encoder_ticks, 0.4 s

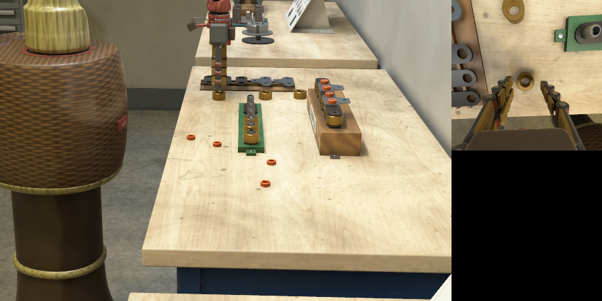R joints -48 19 38 98 0 24 36, 367 371 56, 0 0 -100, 21 -98 0, 54. Torso joints 328. Base. Camera 891 -1743 623, -22 92 -34, 97 23 1
1504,2269,2479,3167,2049,2318,2456,54,328,0,0,2048

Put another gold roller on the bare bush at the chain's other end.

1503,2293,2485,3151,2052,2304,2454,54,328,0,0,2048
